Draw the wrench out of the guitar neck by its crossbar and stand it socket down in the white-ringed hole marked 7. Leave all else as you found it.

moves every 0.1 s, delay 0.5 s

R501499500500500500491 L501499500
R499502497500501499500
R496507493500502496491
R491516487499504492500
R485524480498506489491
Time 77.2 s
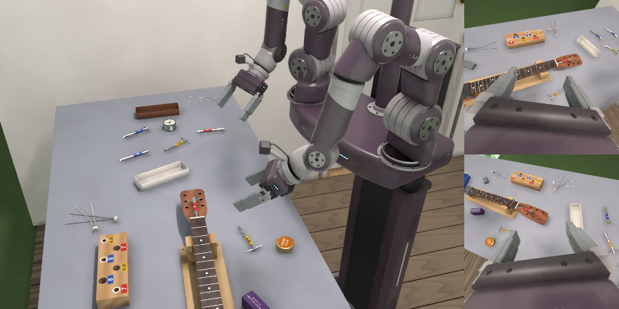C534 R496686583442566452433494574094e540580602 L505691489427565521528500596094e572590488

R482529475498508486500
R481531472498509484492
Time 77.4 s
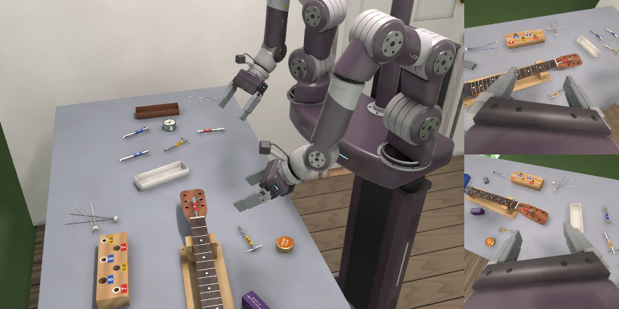C534 R496686583442567453433495574085e539580602 L505691489427565521528500596094e572589488

R481532471498509484500
R481532472498509484492
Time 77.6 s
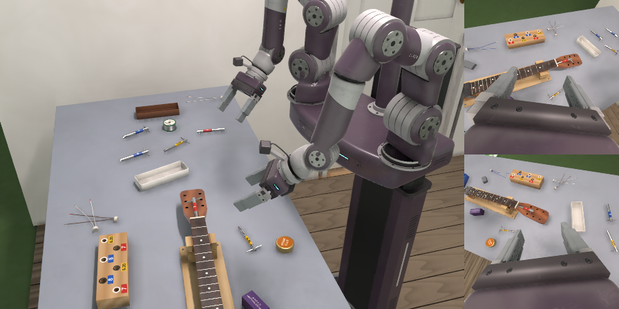C534 R495688581444569454434497575076e538580601 L506691489427565521528500596094e572589488

R483529475498509484500
R486524478498509485492
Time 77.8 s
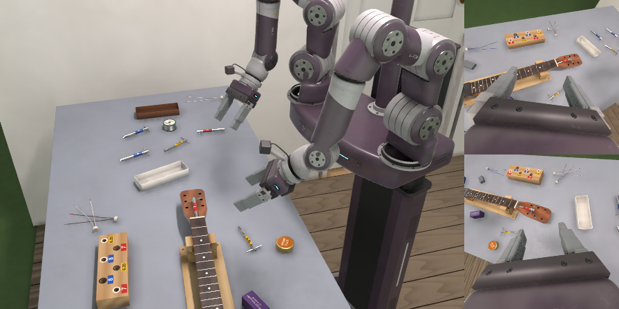C534 R491694577448573455438504578067e533583599 L506691489427565521528500596094e572589488

R490519483498510485500
R493514487498509484492
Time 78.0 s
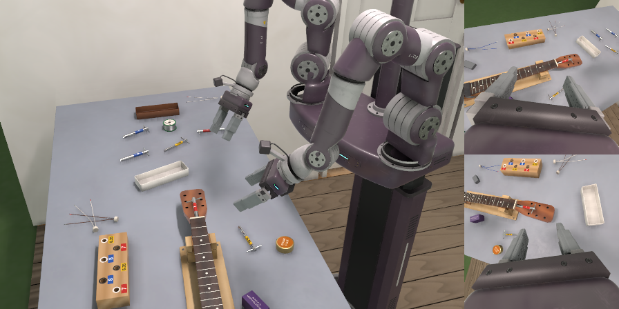C534 R485703569456579457446515583059e521589592 L505691489427565521528500596094e572589489

R495511489498509484500
R496510491498509485496
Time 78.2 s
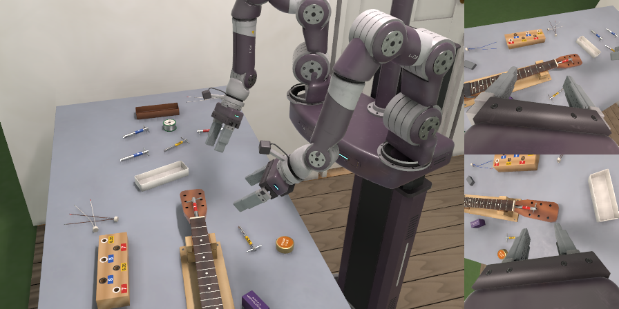C534 R481710563464584459454522586051e513593587 L505691489427565521528500596094e572589489

R496510491497509485500
R496509491497509485500
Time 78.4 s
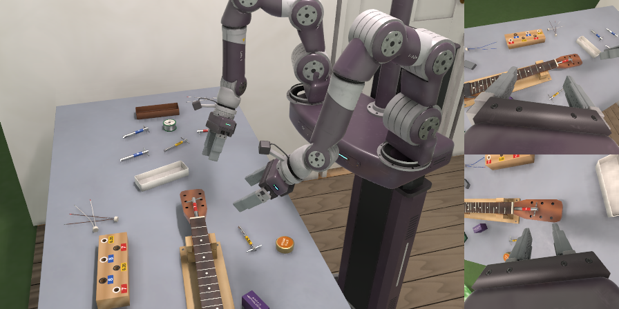C534 R479713560469586460460527588043e510595585 L505691489427565521528500596094e572589488

R497507493498507488500
R498505495499505492500
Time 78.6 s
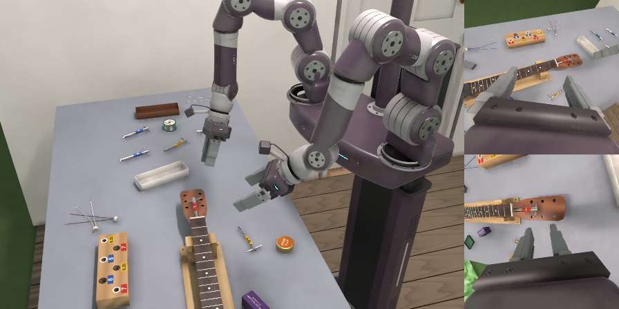C534 R478717556480590461472533590035e502597581 L505691489427565521528500596094e572589488

R500502497499503496500
hold
